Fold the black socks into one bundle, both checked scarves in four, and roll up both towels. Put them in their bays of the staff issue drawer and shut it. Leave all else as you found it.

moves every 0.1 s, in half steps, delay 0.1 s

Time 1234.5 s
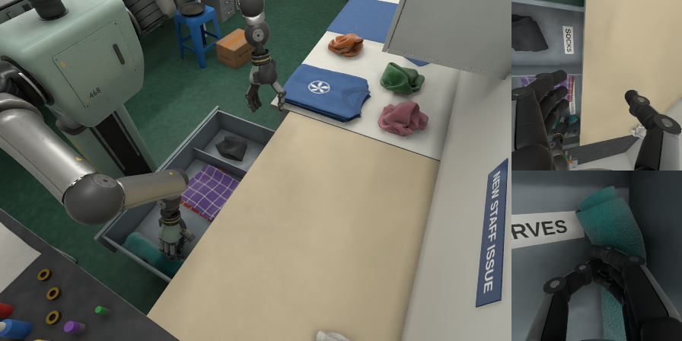C553 R423732332493590457455458421000t500496643i523497644m500507648r477500644e420611317 L505658435513594470588475459080t500549645i523452647m500452647r477452647e473578527

R502482534
R500476527502500497500t500504498i500505501m500493497r500504501
R498472523506498495500t500493500i500514502m500504498r500512502
R493468520508498496500t500486501i500516502m500512499r500516502
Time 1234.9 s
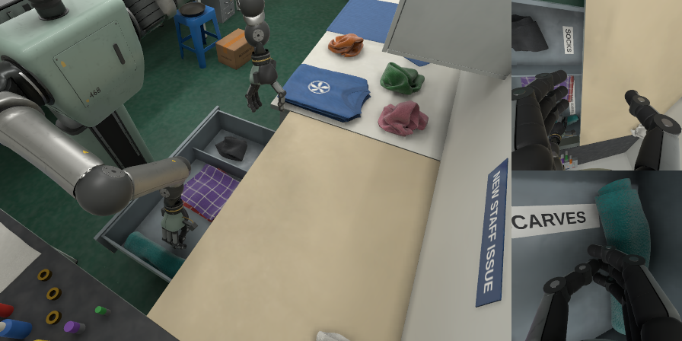C553 R424728340494590457454459421000t500495643i523498644m500508648r477500644e423610321 L505658436513594470588475459080t500549645i523452647m500452647r477452647e473578526

R491466518508500496500t500486501i500516502m500509499r500514502
R493462520509500494500m500507500r500509501
R492460517508498496500
R492456514508498496500
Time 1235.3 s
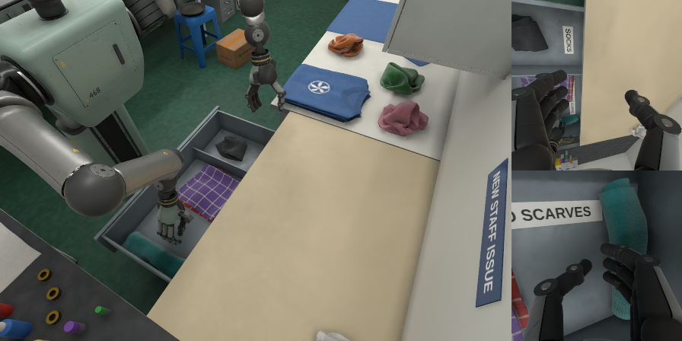C553 R423721344497593463454466418016t500483644i523516646m500517647r477516647e421605318 L505658435513594470587475459080t500549645i523452647m500452647r477452647e473578526

R492456511510498497500
R494456508508498496500
R495458504509500494500t500498500i500502500m500502500r500502500
R496460499511500496500t500495500i500505500m500506500r500505500
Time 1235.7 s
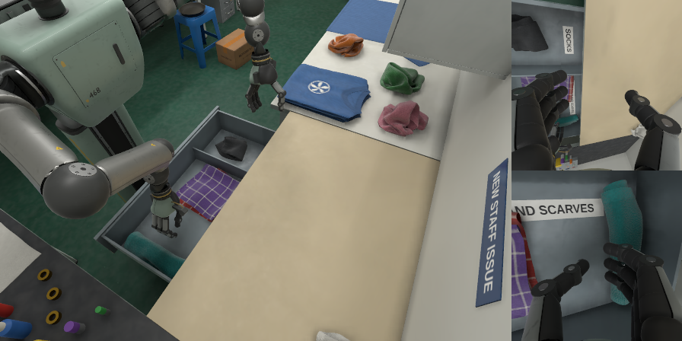C553 R422711347500595469454472415019t500480645i523518647m500518647r477518647e419598313 L505658435513594470588475459080t500549645i523452647m500452647r477452647e473578526

R497460498512498494500t500492500i500509500m500509500r500508500
R495458496512498494500t500489500i500511500m500511500r500511500
R495458494512498494500t500489500i500511500m500511500r500511500e458462463
R496458492512498494500
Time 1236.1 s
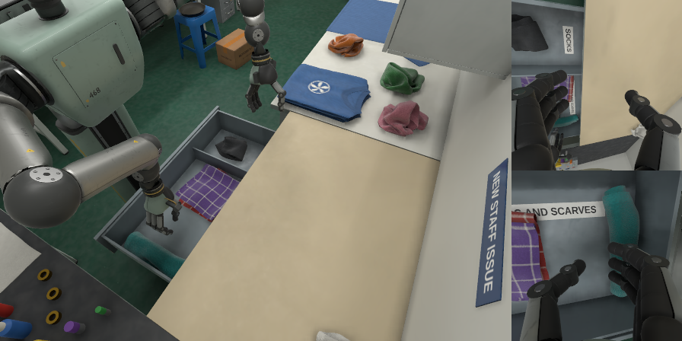C553 R421703347504597477454481413034t500474645i523525647m500526647r477525647e411590305 L505658435513594470588475459080t500549645i523452647m500452647r477452647e473578527

R493458490512498494500t500495500
R491458488512498494500
R491458486512498494500
R490458483512498494500
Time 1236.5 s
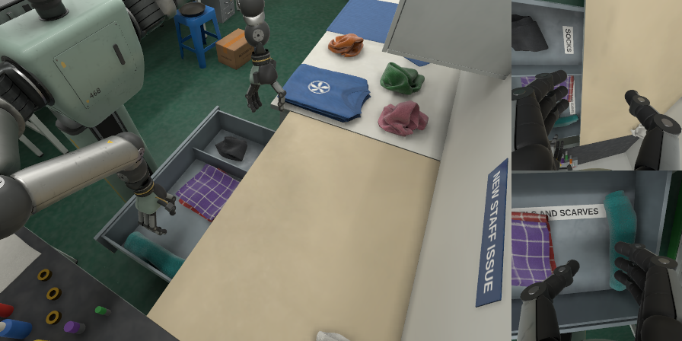C553 R421694346509599486455492411049t500466645i523533647m500533647r477533647e399583296 L505658435513594470588475459080t500549645i523452647m500452647r477452647e473578527

R490460483511498496500
R492474491507498498500
hold
hold
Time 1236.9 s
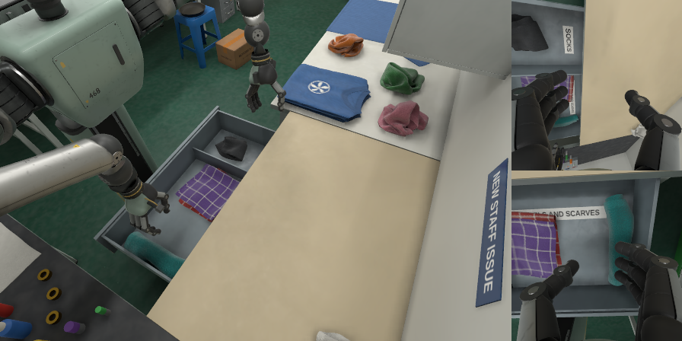C553 R419686343513599494456500410049t500466645i523533647m500533647r477533647e384579289 L505658435513594470587474459080t500549645i523452647m500452647r477452647e473578527

hold
R498500499 B500500501
B500497509
B500491525
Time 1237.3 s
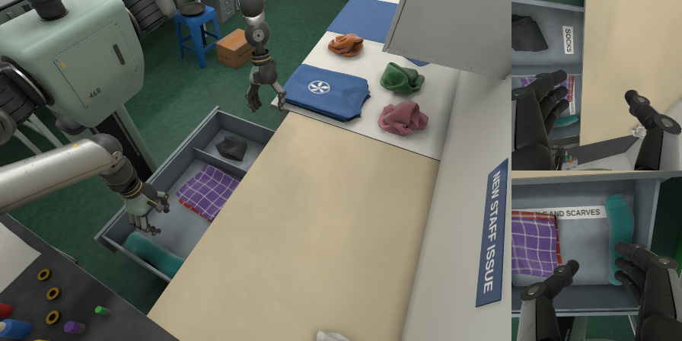C553 R419686343512599494456500410049t500466645i523533647m500533647r477533647e384579289 L505658435513594470588475459080t500549645i523452647m500452647r477452647e473578527

B500484542
B500479555
B500476562
B500475566
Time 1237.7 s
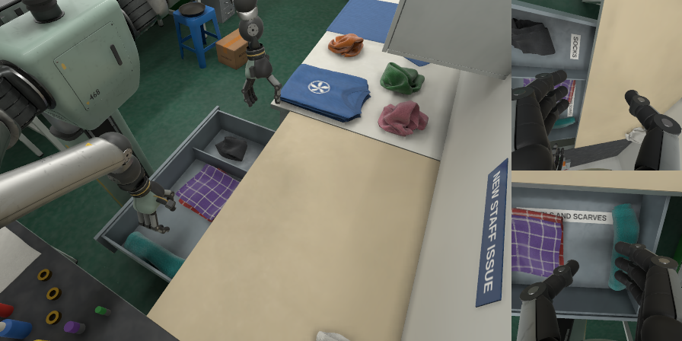C553 R426686345513599495467500406049t500466645i523533647m500533647r477533647e397579286 L501658446517594472592475469080t500549645i523452647m500452647r477452647e458578533

B500477562
B500480554
B500484542
B500491526
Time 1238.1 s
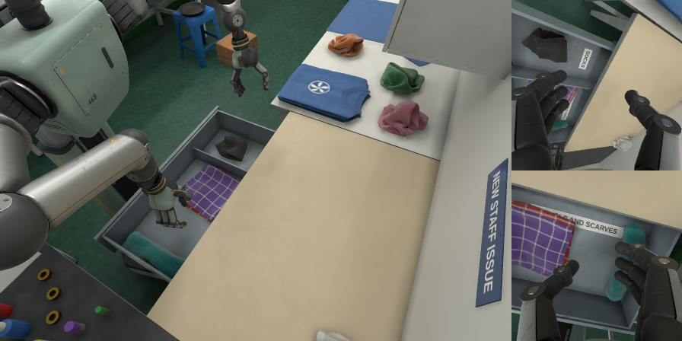C553 R436686348514599498485500401049t500466645i523533647m500533647r477533647e418579286 L490658462522594475596474487080t500549645i523452647m500452647r477452647e433578540

hold
hold
hold
hold
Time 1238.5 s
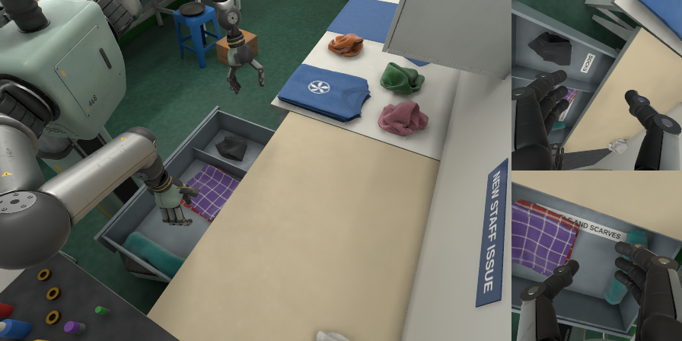C553 R438686350514599498489500401049t500466645i523533647m500533647r477533647e424579287 L487658466523594476596475491080t500549645i523452647m500452647r477452647e426578541

hold
hold
E500488
E500462
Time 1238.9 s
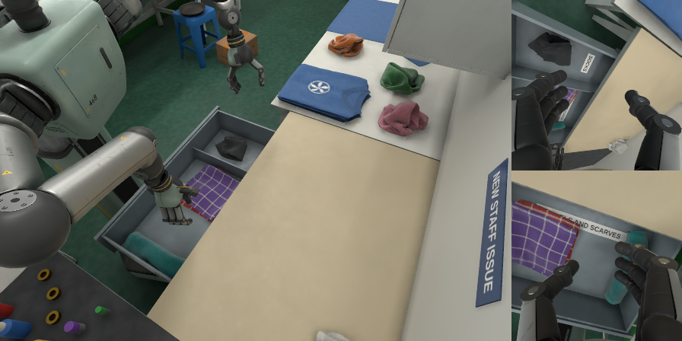C553 R438686350514599498489500401049t500466645i523533647m500533647r477533647e424579287 L487658466523594476596475491080t500549645i523452647m500452647r477452647e426578541

E500430
E500406
E500402
E500420
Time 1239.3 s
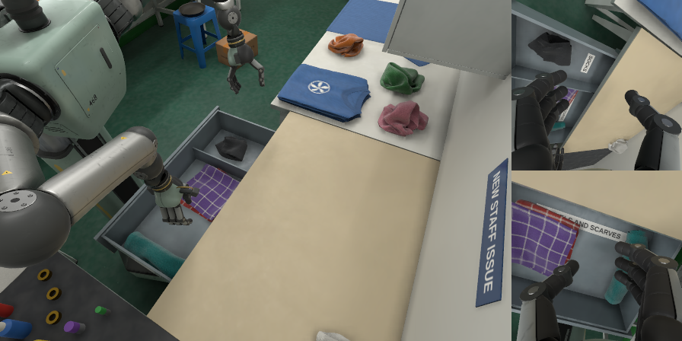C553 R438686350514599498489500401049t500466645i523533647m500533647r477533647e424579287 L487658466523594476596475491080t500549645i523452647m500452647r477452647e426578541

hold
hold
hold
hold
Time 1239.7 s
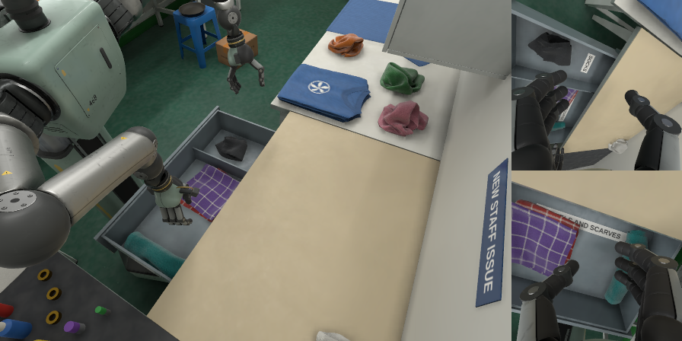C553 R438686350514599498489500401049t500466645i523533647m500533647r477533647e424579287 L487658466523594476596475491080t500549645i523452647m500452647r477452647e426578541

hold
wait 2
R498490494502514499500
R497480488503530498500
R497476485505536497500
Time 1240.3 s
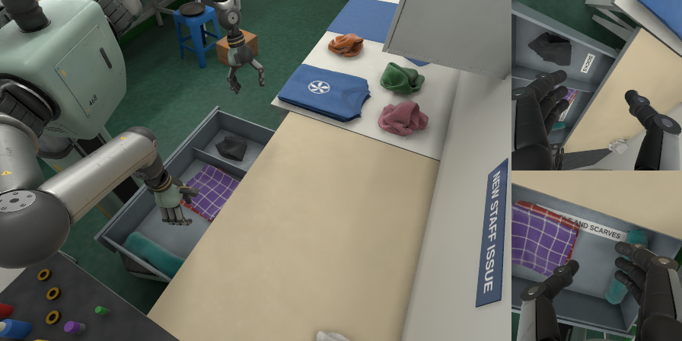C553 R438685349514599498486500401049t500466645i523533647m500533647r477533647e423579286 L488658466523594476596475491080t500549645i523452647m500452647r477452647e426578541

R499476484506534498500
R499478484504534499500
R501478483503534498500
R502478484503534498500
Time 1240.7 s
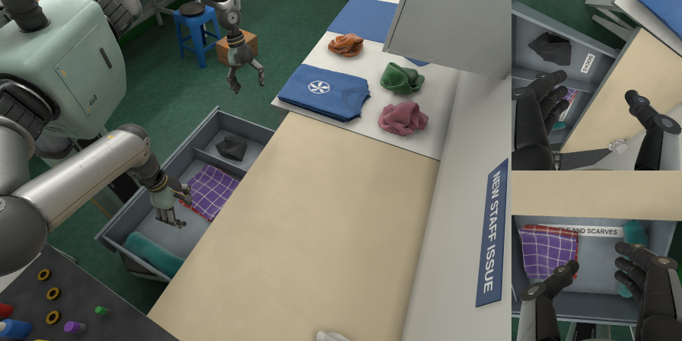C553 R438681346515599498460504408049t500466645i523533647m500533647r477533647e418576283 L487658466523594476596475491080t500549645i523452647m500452647r477452647e426578541

R501480483504536499500e481486489
R501480483506536498500e478488488
R502480482505534497500e479490490
R502480482503534498500
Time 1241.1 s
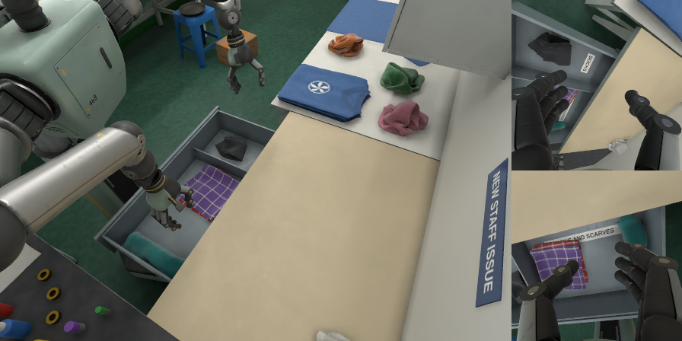C553 R439676342515599497437507423049t500466645i523533647m500533647r477533647e414574280 L487658466523594476596475491080t500549645i523452647m500452647r477452647e426578541

R502480482503534498500
R505480482503534498500
R505482482504536499500
R507482481506536498500
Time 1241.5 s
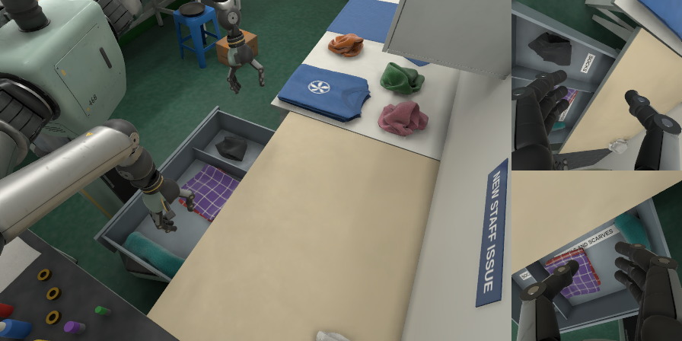C553 R440672339516599495420510441049t500466645i523533647m500533647r477533647e409572278 L487658466523594476596475491080t500549645i523452647m500452647r477452647e426578541

R506482480505534497500
R506484480503534498500
R505484482503534498500
R505484482503534498500e488494496
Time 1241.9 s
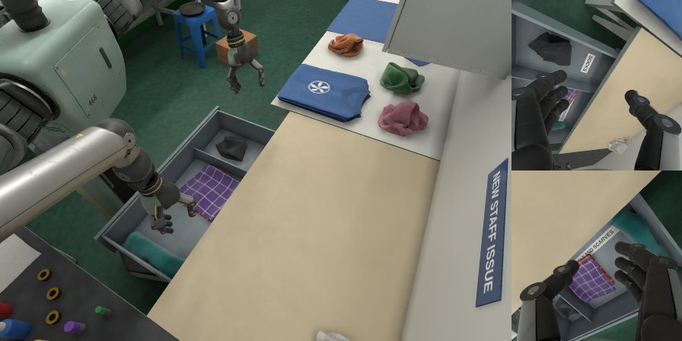C553 R442669334515599495407513465049t500466645i523533647m500533647r477533647e405572275 L487658466523594476596475491080t500549645i523452647m500452647r477452647e426578541

R506486480503536498500e485490495
R506486480505534497500
R509484480506534494500
R510486479506532494500
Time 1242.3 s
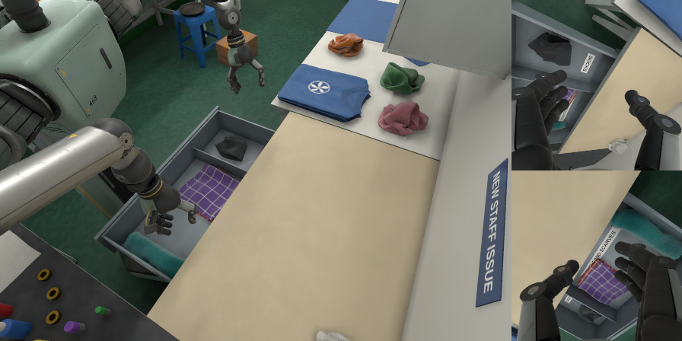C553 R444666330516599493402515491049t500466645i523533647m500533647r477533647e401571274 L487658466523594476596475491080t500549645i523452647m500452647r477452647e426578541

R510486479506532494500
R511484476506534494500
R511484476504534495500
R512486478504532495500
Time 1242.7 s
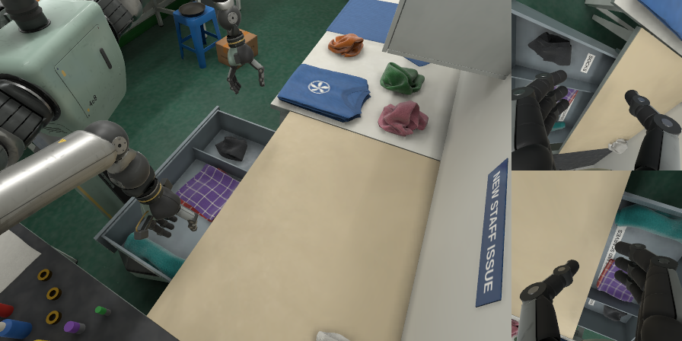C553 R447662326518598493403519517049t500466645i523533647m500533647r477533647e396572271 L487658466523594476596475491080t500549645i523452647m500452647r477452647e426578541

R514486477506532494500
R515486476505532492500
R515486476505534492500
R515488476506534494500e492496498
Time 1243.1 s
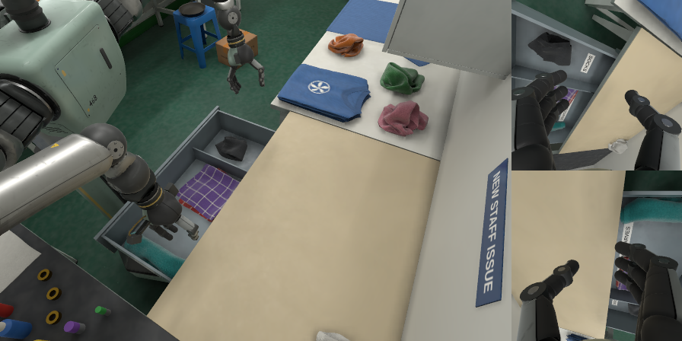C553 R450660321520598492411522540049t500466645i523533647m500533647r477533647e392573270 L487658466523594476596475491080t500549645i523452647m500452647r477452647e426578541

R515488476506532494500
R516490477506532494500
R516492477506532494500
R515492476504532495500
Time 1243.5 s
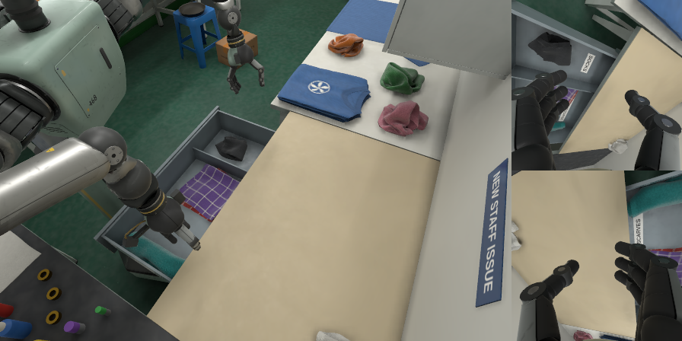C553 R454657315523597490425524562049t500466645i523533647m500533647r477533647e390573269 L487658466523594476596475491080t500549645i523452647m500452647r477452647e426578541

R515492476503532493500
R516494477505532492500
R516496477506534494500
R515498476507534493500
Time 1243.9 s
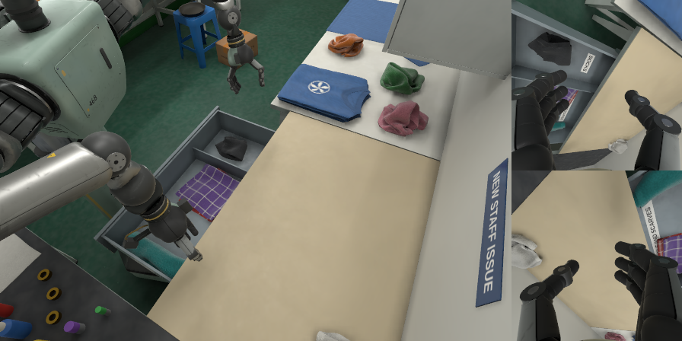C553 R458656310524596488444524579049t500466645i523533647m500533647r477533647e390574269 L487658466523594476596475491080t500549645i523452647m500452647r477452647e426578541

R514500477507532493500
R507500486504520495500
hold
hold
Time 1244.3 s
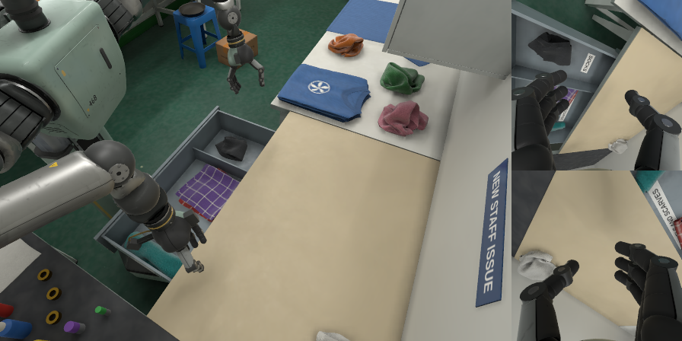C553 R461656306525596487464522590049t500466645i523533647m500533647r477533647e389575268 L487658466523594476596475491080t500549645i523452647m500452647r477452647e426578541

hold
hold
R505498490504514495500e494496499
R513500480509528492500
R517500475511534491500
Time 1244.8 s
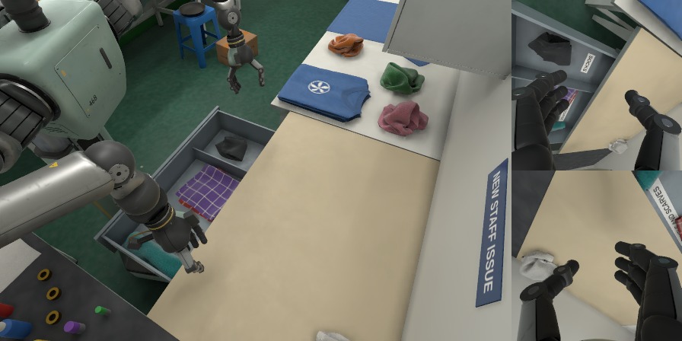C553 R462656305526596487468522592049t500466645i523533647m500533647r477533647e388575268 L487658466523594476596475491080t500549645i523452647m500452647r477452647e426578541

R517502475509534492500
R515502476509534492500
R516502477511534491500
R516500477511534491500
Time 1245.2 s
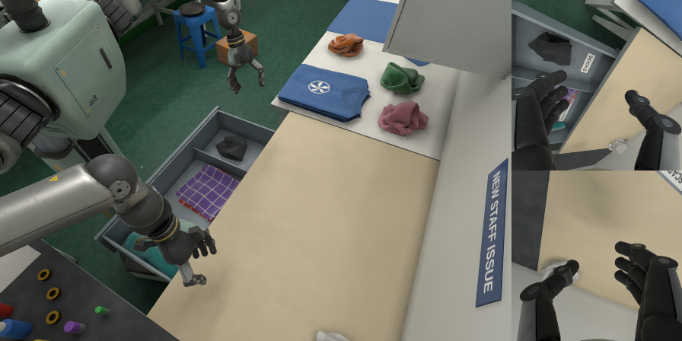C553 R466657299528595486494516599049t500466645i523533647m500533647r477533647e387577267 L487658466523594476596475491080t500549645i523452647m500452647r477452647e426578541

R517502475509536492500
R518502476508536490500
R519502478508534490500
R517502479509534492500
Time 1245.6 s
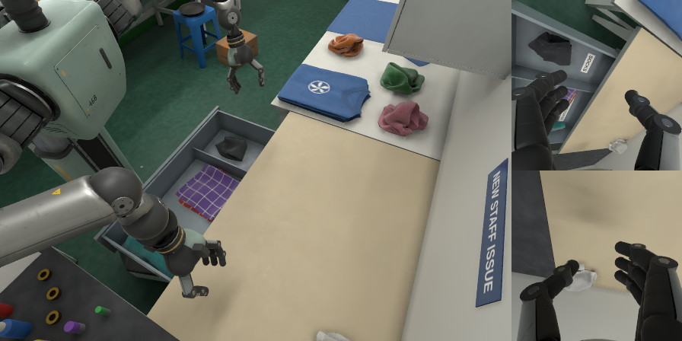C553 R471657294531594485521508597049t500466645i523533647m500533647r477533647e387578267 L487658466523594476596475491080t500549645i523452647m500452647r477452647e426578541

R517502479509534492500e506496501
R517502479510534489500e507496503
R517502479510534489500t500501500i500498500m500498500r500498500
R517504479511532491500t500503500
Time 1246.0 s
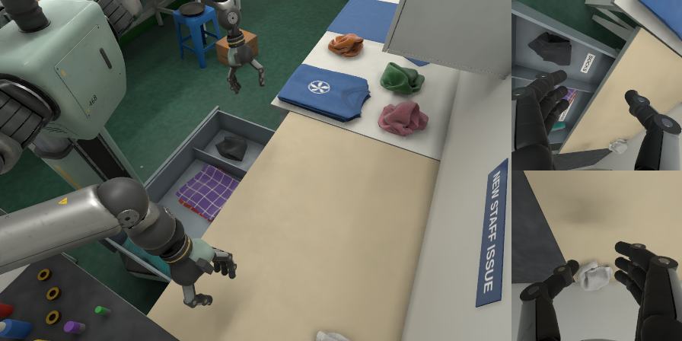C553 R475658289533593483546500589049t500466645i523533647m500533647r477533647e388578267 L487658466523594476596475491080t500549645i523452647m500452647r477452647e426578541

R517504479511530491500t500507499i500496499m500496499r500496499
R518506481510528489500t500501500i500499500m500499500r500499500
R517506482511528488500m500499500
R517506482511528488500
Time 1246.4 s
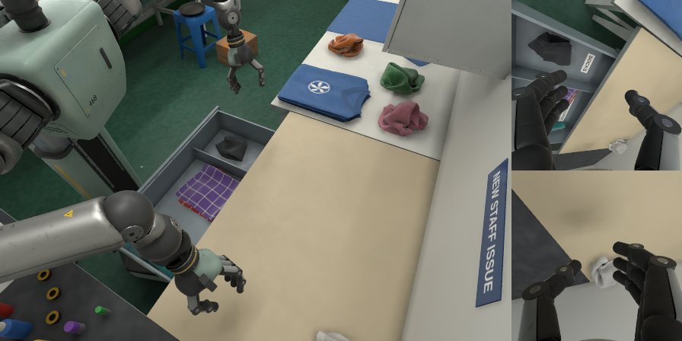C553 R480660285535592483565489575043t500470644i523530646m500530646r477530646e388580267 L487658466523594476596475491080t500549645i523452647m500452647r477452647e426578541

R516506480510530489500
R517510482510530489500
R518510484510528486500
R518510484511528488500
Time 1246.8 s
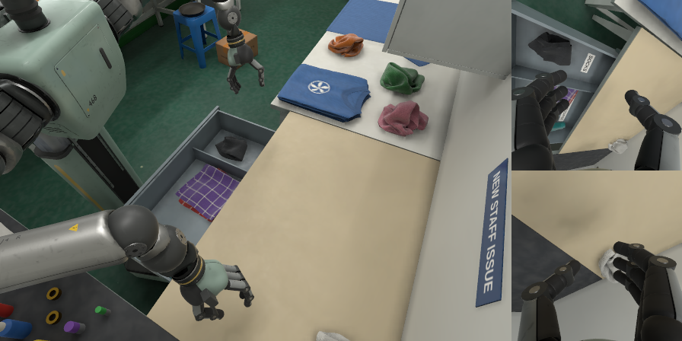C553 R484661281539590482579478558045t500468645i523531647m500530647r477531647e388582267 L487658466523594476596475491080t500549645i523452647m500452647r477452647e426578541

R517510482510528489500
R520510482510528489500
R520512482511530488500
R521512484511530488500e515500505
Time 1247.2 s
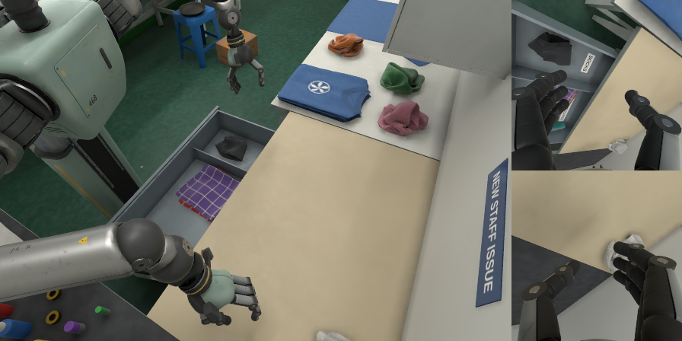C553 R489664277542588480587467538045t500468645i523531647m500530647r477531647e390583267 L487658466523594476596475491080t500549645i523452647m500452647r477452647e426578541

R522514483511530488500
R525512484508528487500
R526514485510528489500t500501500i500498500m500498500r500498500
R528516484512528490500t500502500i500499500m500499500r500499500
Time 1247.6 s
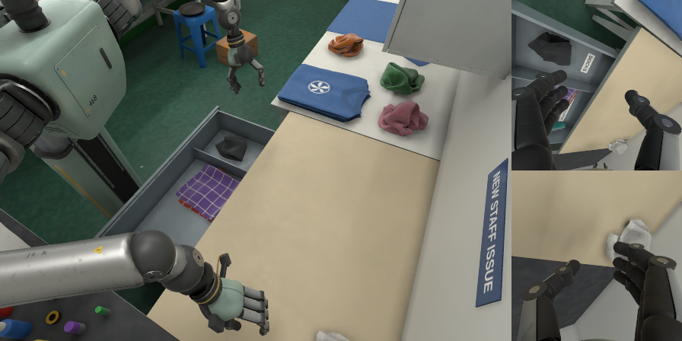C553 R494667273545586477589457515045t500468645i523531647m500530647r477531647e393584268 L487658466523594476596475491080t500549645i523452647m500452647r477452647e426578541

R528518484514528488500t500507499i500496499m500496499r500496499
R531518482514528488500t500502500i500498500m500499500r500498500
R533522481512528490500t500504500i500497500m500497500r500497500
R536524481512528490500t500499500i500500501m500500501r500500501
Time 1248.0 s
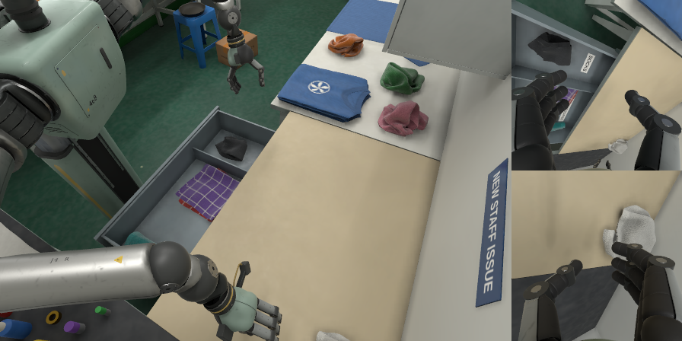C553 R501672269546585476586450491038t500472644i523528646m500528646r477528646e398586270 L487658466523594476596475491080t500549645i523452647m500452647r477452647e426578541

R536526482514526488500
R536526479514528488500m500501500r500501500
R535526480512526490500e536516519
R523516487507516493500e524508515
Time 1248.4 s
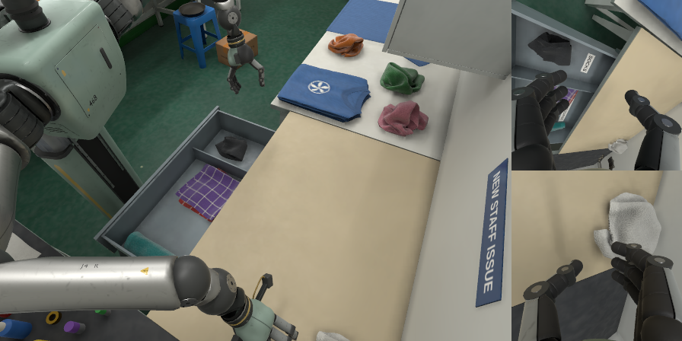C553 R510678264547584475578447468039t500471644i523528647m500528647r477528647e405590272 L487658466523594476596475491080t500549645i523452647m500452647r477452647e426578541

hold
hold
hold
hold
